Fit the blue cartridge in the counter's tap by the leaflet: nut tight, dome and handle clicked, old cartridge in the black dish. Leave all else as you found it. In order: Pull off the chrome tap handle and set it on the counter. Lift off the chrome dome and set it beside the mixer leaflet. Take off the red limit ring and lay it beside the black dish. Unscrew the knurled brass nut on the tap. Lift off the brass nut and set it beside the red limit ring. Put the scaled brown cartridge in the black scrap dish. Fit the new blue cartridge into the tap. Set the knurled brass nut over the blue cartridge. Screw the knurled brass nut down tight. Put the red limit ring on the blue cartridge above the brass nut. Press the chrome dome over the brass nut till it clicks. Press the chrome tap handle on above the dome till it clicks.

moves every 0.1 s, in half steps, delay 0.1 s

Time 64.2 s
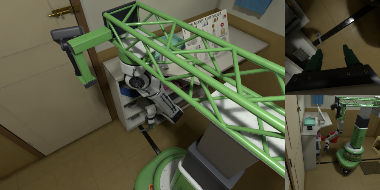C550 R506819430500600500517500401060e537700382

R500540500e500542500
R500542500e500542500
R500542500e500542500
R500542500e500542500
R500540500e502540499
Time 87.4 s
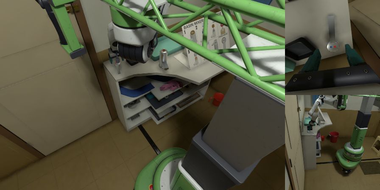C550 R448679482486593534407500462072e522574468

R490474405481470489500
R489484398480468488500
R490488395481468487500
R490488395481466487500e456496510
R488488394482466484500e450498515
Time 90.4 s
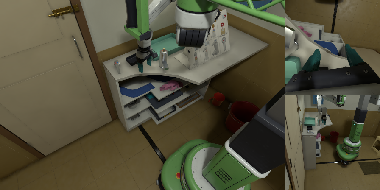C550 R501668449500600500437500422072e553567491

B484453495
B485455496
B485455495
B486460496
B489466497
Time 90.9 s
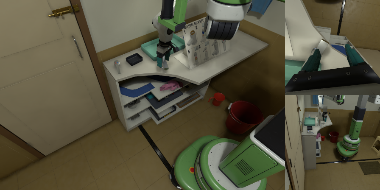C550 R529668458500600500436500423072e580567501

B490472497
B492477498
B493480498
B495486499
B497492499
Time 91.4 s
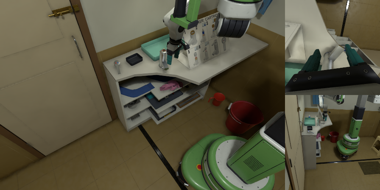C550 R544668464500600500435500424072e600566506

hold
hold
hold
hold
R500498500
R500486500e500488500
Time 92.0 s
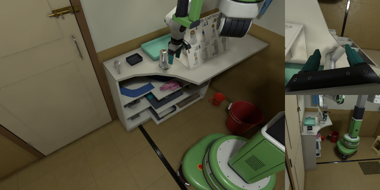C550 R546668464500600500435500424072e602566506

R500470500e500470500
R500456500e502456499
R500452500e503454497
R500456500e502458499
R500462500e500462500
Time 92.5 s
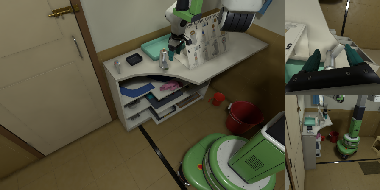C550 R545660464500600500435500424072e602558506

R500464500e500466500
R500470500e498470501
Re497482503
hold
hold
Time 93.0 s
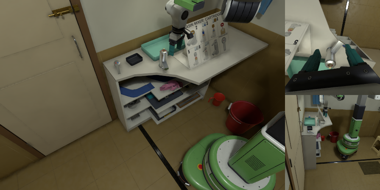C550 R545652464500600500435500424072e602550506

hold
hold
R489500519500508500500
R474502541500520500500
R458506562500542500500
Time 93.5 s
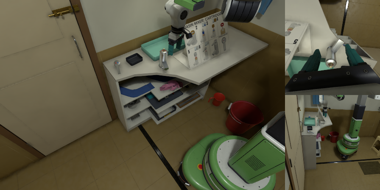C550 R544652467500600500432500427072e602550506

R449510574500562500500
R452514575500568500500
R459522564500562500500
R473538543501552502500
R485552523501542502500
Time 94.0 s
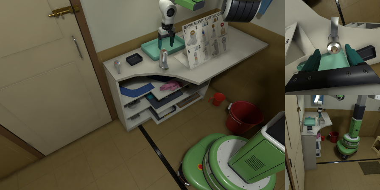C550 R532657484501600500404501472072e600556507

R493560508500526500500
R497562503500512500500
R500554500
R502542499
R502524499
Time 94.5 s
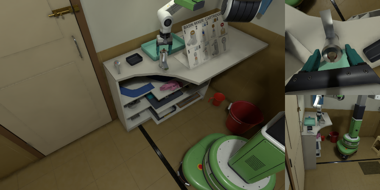C550 R531672486500600500401500488072e596567508

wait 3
R500498500500500500460
R500498500500500500460
R500500500500500500460
hold
hold
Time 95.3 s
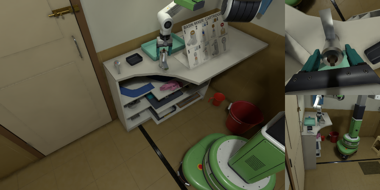C550 R531674486500600500401500488071e596569508

R500498500500500500460
R500498500500500500460
R500498500500500500490
R500492500500500500490
R500480500500500500490
R500462500
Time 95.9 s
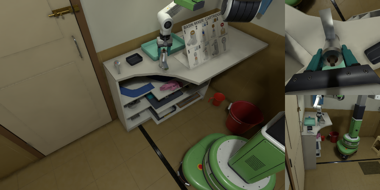C550 R531674486500600500401500488054e596569508

R500448500
R500440500
R502430499
R515434490500502500500
R537448475500504500500
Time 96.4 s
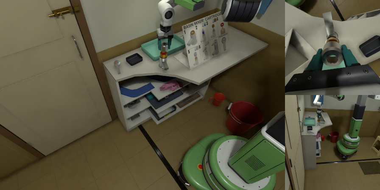C550 R531658486500600500401500488054e599559508

R561468458500508500500
R581488447500516500500
R590508443498520501500
R587524442497520500500e564518487
R580542446499520498500
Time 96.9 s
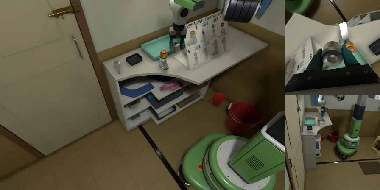C550 R550654474499600500400499501054e612551504

R569560455500520500500
R554574464500520500500
R538582474499518498500
R526588484500516497500
R515592490502512499500
